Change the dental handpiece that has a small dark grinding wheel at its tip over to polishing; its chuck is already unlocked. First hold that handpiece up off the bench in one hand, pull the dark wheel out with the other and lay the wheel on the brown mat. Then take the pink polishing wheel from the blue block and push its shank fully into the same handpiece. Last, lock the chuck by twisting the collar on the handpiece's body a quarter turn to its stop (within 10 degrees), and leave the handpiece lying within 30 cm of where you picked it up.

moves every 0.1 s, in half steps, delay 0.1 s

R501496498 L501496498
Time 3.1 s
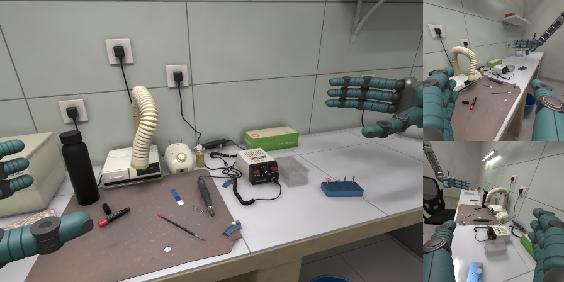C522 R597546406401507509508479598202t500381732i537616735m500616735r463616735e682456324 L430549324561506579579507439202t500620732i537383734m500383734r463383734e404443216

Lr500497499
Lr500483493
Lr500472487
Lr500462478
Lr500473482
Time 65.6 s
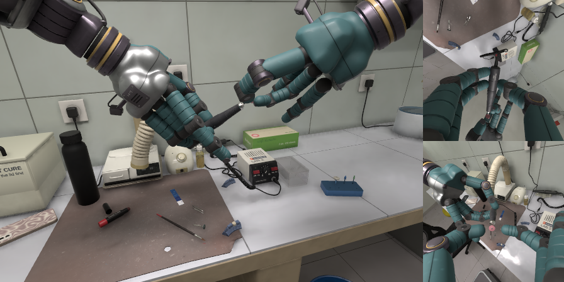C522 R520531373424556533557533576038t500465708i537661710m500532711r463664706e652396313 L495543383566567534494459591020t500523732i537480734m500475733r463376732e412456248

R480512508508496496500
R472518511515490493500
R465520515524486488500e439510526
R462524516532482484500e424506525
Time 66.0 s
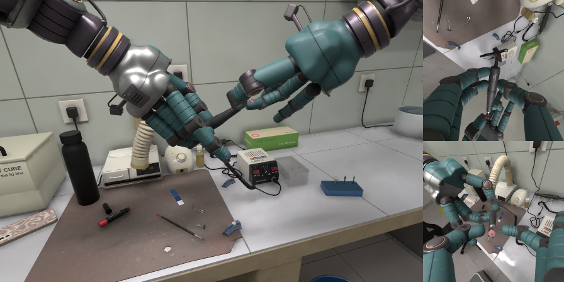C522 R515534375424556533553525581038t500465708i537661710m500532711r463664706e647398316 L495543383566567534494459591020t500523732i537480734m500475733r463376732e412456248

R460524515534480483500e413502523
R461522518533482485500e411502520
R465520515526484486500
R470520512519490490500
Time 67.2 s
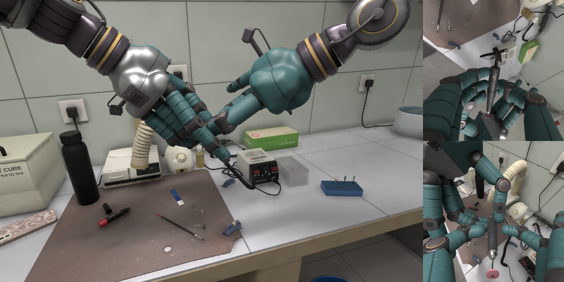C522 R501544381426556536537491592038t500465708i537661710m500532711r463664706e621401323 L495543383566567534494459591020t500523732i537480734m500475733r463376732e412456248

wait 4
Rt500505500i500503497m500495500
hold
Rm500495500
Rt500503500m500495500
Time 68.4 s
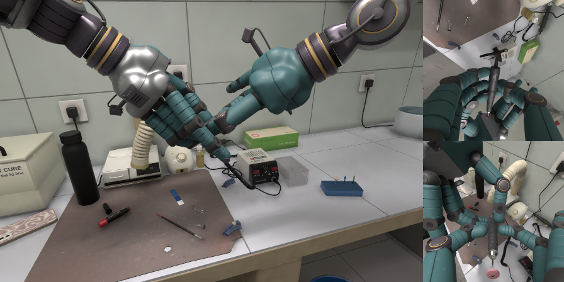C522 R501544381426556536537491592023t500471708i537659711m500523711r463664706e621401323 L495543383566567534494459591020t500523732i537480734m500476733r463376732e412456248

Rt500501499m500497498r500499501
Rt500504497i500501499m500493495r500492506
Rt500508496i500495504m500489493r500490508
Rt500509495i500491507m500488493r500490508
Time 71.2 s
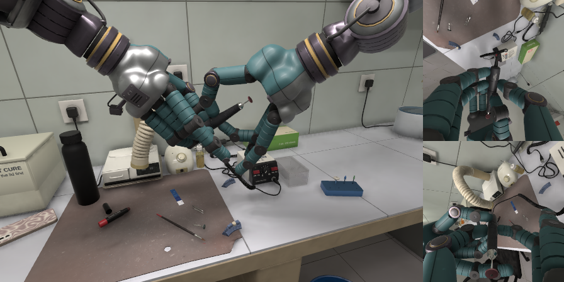C522 R501545381426557536558581492018t500473707i537635728m500520710r463625732e631407326 L495543383566567534494459591020t500524732i537480734m500476733r463376732e412456248

R503494499473522516500e495504502
R503496497484514509500
R501496496494506504500
hold
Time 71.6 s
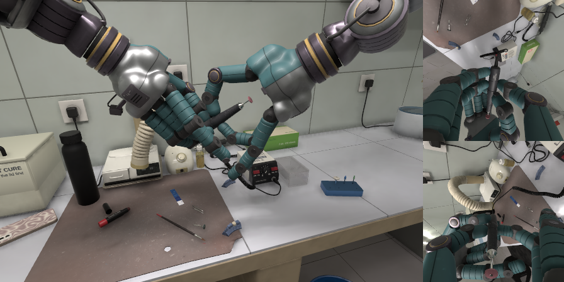C522 R501545381427557537548582469018t500473707i537635728m500520710r463625732e631407326 L495543383566567534494459591020t500524732i537480734m500476733r463376732e412456248

hold
R503496499
hold
Rt500504498i500504498m500494497r500499500
Rt500500501i500501500m500499500r500501500
Rt500499500m500501500r500501500
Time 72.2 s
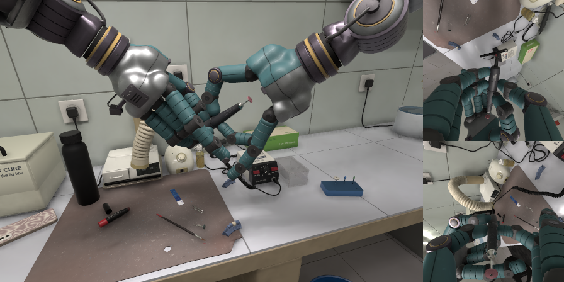C522 R501545381426557537548582470018t500473707i537635728m500520710r463625732e631407326 L495543383566567534494459591020t500524732i537480734m500476733r463376732e412456248

Rt500498500m500501500r500501500
Rt500497499m500501499r500499500
Rt500497499i500503498m500503499r500502499
Rt500492500i500512492m500511500r500518490 Lt500474488i500513495
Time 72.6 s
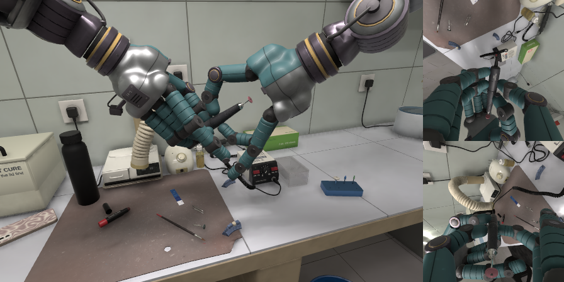C522 R501545381426557537548582470023t500471708i537634729m500522710r463625732e631407326 L495543383566567534494459591020t500524732i537480734m500476733r463376732e412457248

Rt500491500i500521485m500515500r500522487
Rt500494501i500518488m500511501r500522487
Ri500522483m500504500r500521485
Rr500517487
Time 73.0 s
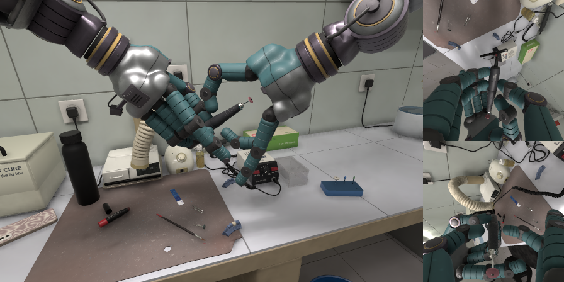C522 R501544381426557537548582470044t500463708i537649719m500536710r463649719e631407326 L495543383566567534494459591020t500523732i537480734m500476733r463376732e412456248

Ri500512490m500499500
R505494498r500506494
R508492495i500503497r500503497
R519484490
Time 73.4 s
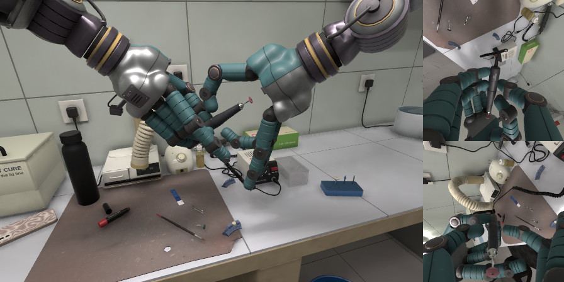C522 R501544381426557537548582470044t500463708i537663708m500535710r463662708e631407326 L495543383566567534494459591020t500523732i537480734m500476733r463376732e412456248

R532474482
R547460477
R557454472
R562452472
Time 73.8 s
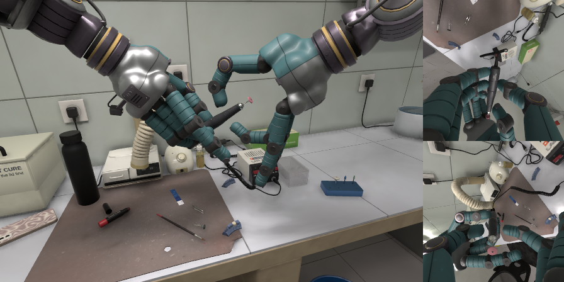C522 R508539377427557537548582470044t500463708i537664707m500535710r463664706e635402322 L495543383566567534494459591020t500523732i537480734m500476733r463376732e412457248

R562452470
R567454469
R572456467
R575460466
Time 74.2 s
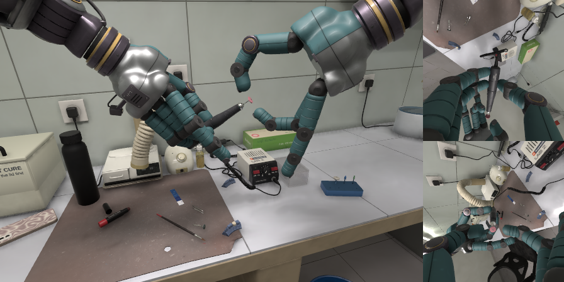C522 R521530372427557538549582470044t500463708i537664707m500535710r463664706e646393312 L495543383566567534494459591020t500523732i537480734m500476733r463376732e412457248

R574464468e586494453
R563472474e576502462
R547482483e556508476
R523490489e535512492
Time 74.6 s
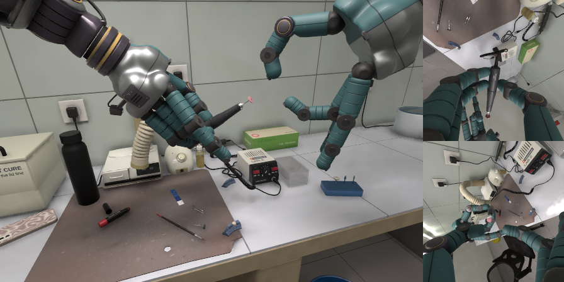C522 R534524366427557537549582470044t500463708i537664707m500535710r463664706e660388301 L495543383566567534494459591020t500523732i537480734m500476733r463376732e412457248

Re520514503
hold
hold
hold
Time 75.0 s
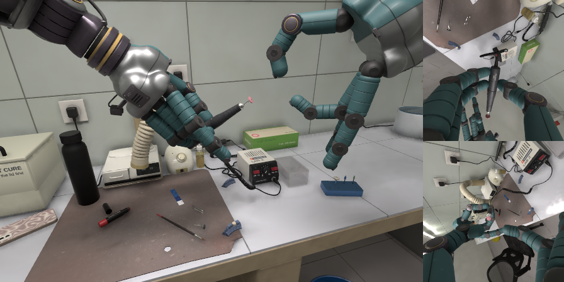C522 R536523365426557537548582470044t500463708i537664707m500535710r463664706e664388299 L495543384566567534494459591020t500523732i537480734m500476733r463376732e412457249

hold
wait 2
R499496497
hold
hold
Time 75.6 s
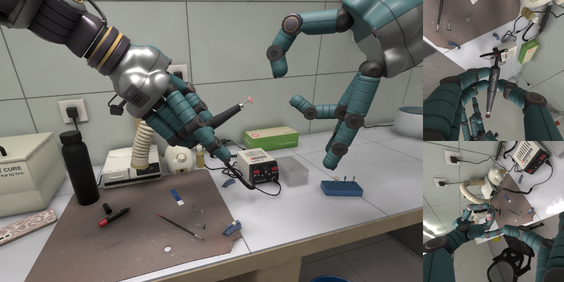C522 R536523365426557537548582470044t500463708i537664707m500535710r463664706e664388299 L495543383566567534494459591020t500523732i537480734m500476733r463376732e412456248

hold
L503498499501504503500
L504502500502508507500
L506510502502516511500
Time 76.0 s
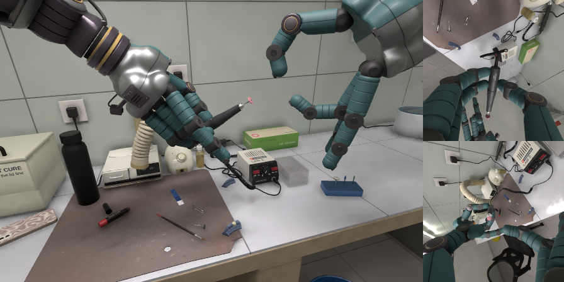C522 R536523365426557537548582470044t500463708i537664707m500535710r463664706e664388299 L495544383566568533496459591020t500523732i537480734m500476733r463376732e412456249

L505516504502522518500
L508522507504530525500
L510524508504534529500
L512528507506538530500
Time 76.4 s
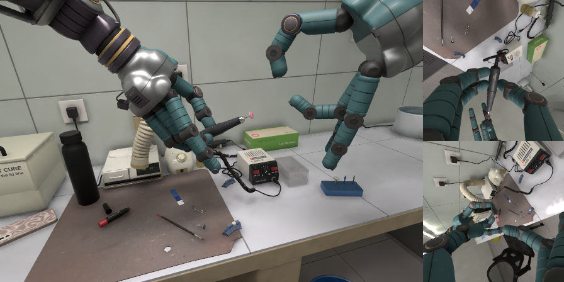C522 R536523365426557537548582470044t500463708i537664707m500535710r463664706e664388299 L496548384561575524517458589020t500523732i537480734m500476733r463376732e416456256

L511528506505538532500
L511530506505536532500
L511528506505536532500
L511530504505536532500
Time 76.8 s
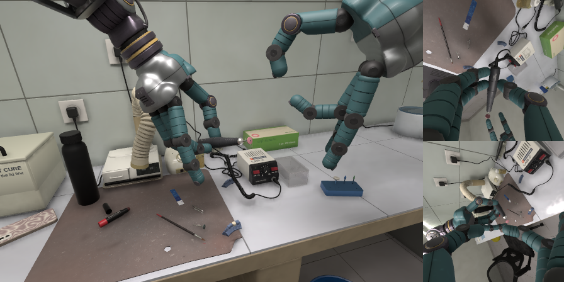C522 R536523365426557537548582470044t500463708i537664707m500535710r463664706e664388299 L497556386549586512548461579020t500523732i537480734m500476733r463376732e424454269

L510530508505536532500
L508538514503534531500
L501546522504532529500
L494558532504528529500
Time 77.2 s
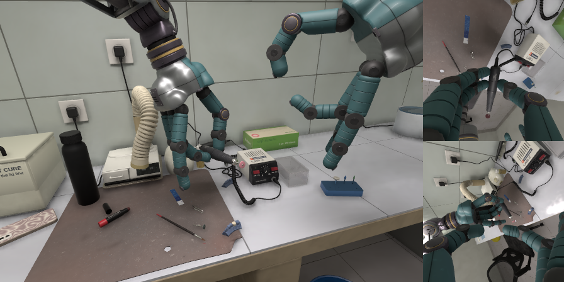C522 R536523365426557537548582470044t500463708i537664707m500535710r463664706e664388299 L498564388533594504573472562020t500523732i537480734m500476733r463376732e434451280

L487566540503524527500
L484574548503520527500
L479578550503520527500
L482578549505518526500
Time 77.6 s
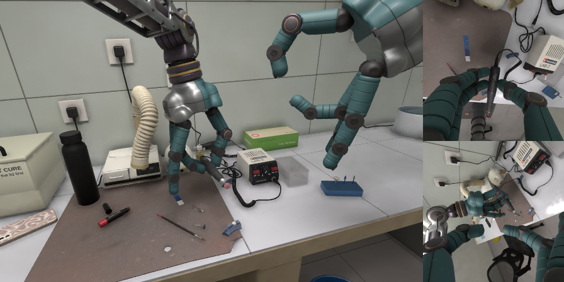C522 R536523365426557537548582470044t500463708i537664707m500535710r463664706e664388299 L495579396516599500587486548020t500523732i537480734m500476733r463376732e446457293

L483574545504516523500
L486568537506512519500
L489560530505510515500
L491548518
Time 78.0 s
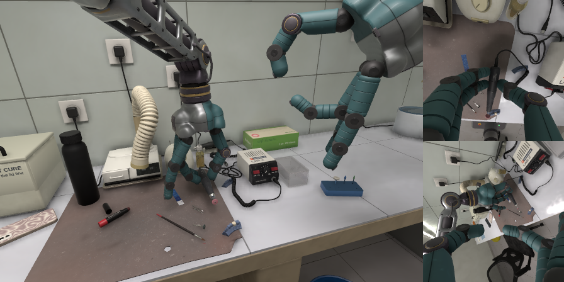C522 R536523365426557537548582470044t500463708i537664707m500535710r463664706e664388299 L491594405503600500593497537020t500523732i537480734m500476733r463376732e460467303

L494538511
L495526502m500526489
L497516501
L501506498
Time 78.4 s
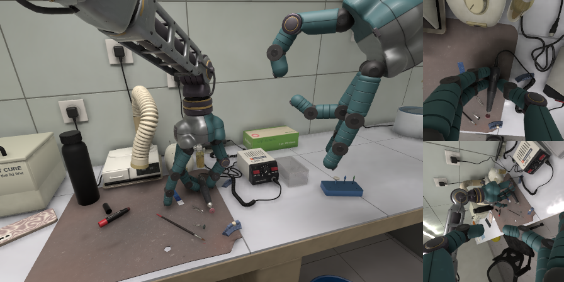C522 R536523365426557537548582470044t500463708i537664707m500535710r463664706e664388299 L490602408501600501593499536020t500523732i537480734m500476733r463376732e465474305

L501502498
hold
hold
hold
hold
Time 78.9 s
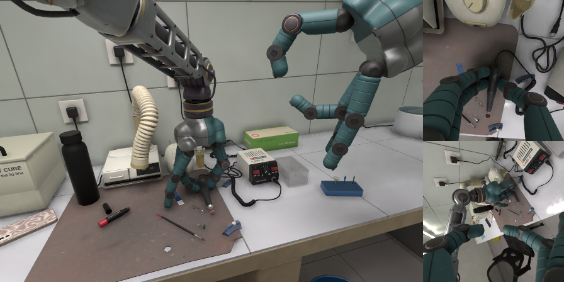C522 R536523365426557537548582470044t500463708i537664707m500535710r463664706e664388299 L490603408501600502593499536020t500523732i537480734m500476733r463376732e465474305

hold
L495496496499500502500
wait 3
Lt500482493i500509497m500517493
Lt500496499i500502500m500504499
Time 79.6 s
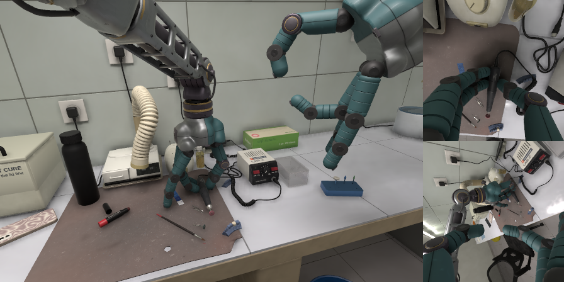C522 R536523365426557537548582470044t500463708i537664707m500535710r463664706e664388299 L490603408500600501593499536020t500523732i537480734m500476733r463376732e465474305

Lt500501500i500499500m500499500
Lt500502500i500499500m500499500
Lt500502499i500498499m500499499
Lt500502500m500498500
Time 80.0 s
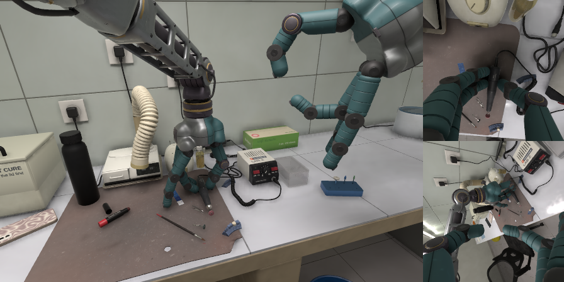C522 R536523365426557537548582470044t500463708i537664707m500535710r463664706e664388299 L490603408500600501593500536024t500525732i537478734m500473734r463376732e465474305

Lt500509500i500492500m500493500r500489494
Lt500513500i500489501m500488501r500475486
Lt500514500m500491501r500473485
Lm500497501r500475483
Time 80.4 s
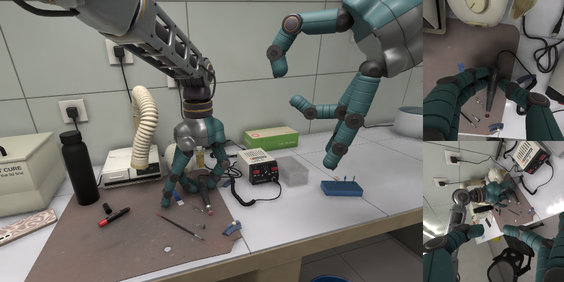C522 R536523365426557537548582470044t500463708i537664707m500535710r463664706e664388299 L490603408500600501593500536036t500532732i537472734m500467734r463366727e465474305

Lt500502500m500502500r500483487
L499496497t500498500m500504500r500489491
Lt500497500r500493494
hold
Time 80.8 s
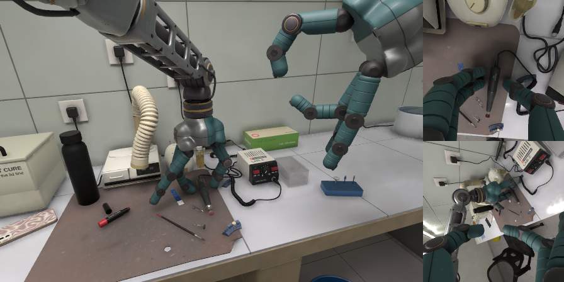C522 R536523365426557537548582470044t500463708i537664707m500535710r463664706e664388299 L490603408500600501593500536046t500539732i537467735m500465735r463339709e465474305

hold
L499492497t500499500r500499499
L499484497
L499472497
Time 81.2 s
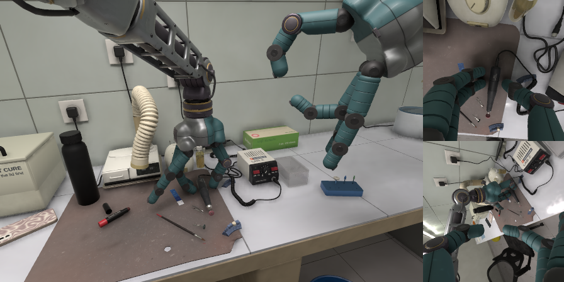C522 R536523365426557537548582470044t500463708i537664707m500535710r463664706e664388299 L490603408500600501593500536042t500537732i537467735m500466734r463336707e465474305

L502460494503500499500
L503448486506500500500
L503438475512500502500
L503436463518500503500
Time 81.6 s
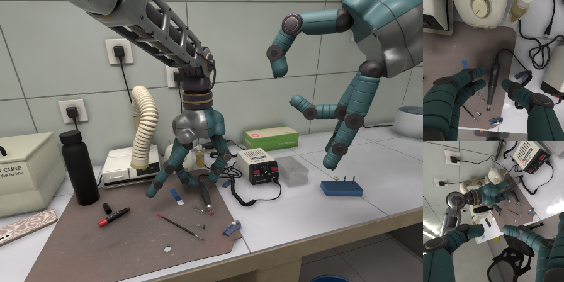C522 R536523365426557537548582470044t500463708i537664707m500535710r463664706e664388299 L490595406499600504593499536042t500537732i537467735m500466734r463336707e461468303

R500496496500500500500 L505436453523500502500
L506438443525500503500
L509434437527500502500
L508436433529500502500
